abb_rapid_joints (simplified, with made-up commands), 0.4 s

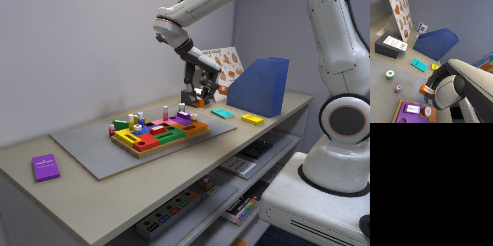R joints -3 17 99 -64 103 97, 543 -99 870, 0 0 -100, -46 -89 0, 16, tips 22 47 176, 34 83 178, 9 84 178, -14 60 80, -31 60 73. Torso joints 359. Base. Camera 13 748 1158, 53 -76 -36, -81 -58 3
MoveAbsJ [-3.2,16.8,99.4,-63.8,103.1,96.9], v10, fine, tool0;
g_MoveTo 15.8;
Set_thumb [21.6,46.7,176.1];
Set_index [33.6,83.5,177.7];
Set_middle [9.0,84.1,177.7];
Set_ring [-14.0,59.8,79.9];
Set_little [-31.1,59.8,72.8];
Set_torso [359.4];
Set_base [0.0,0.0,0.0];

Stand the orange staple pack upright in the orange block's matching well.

MoveAbsJ [-4.0,21.4,93.0,-62.9,116.7,103.6], v80, fine, tool0;
g_MoveTo 1.1;
Set_thumb [22.5,58.1,173.2];
Set_index [32.5,77.6,175.9];
Set_middle [8.6,78.7,175.1];
Set_ring [-15.0,61.7,79.0];
Set_little [-30.6,59.8,72.6];
Set_base [-0.2,0.3,0.0];
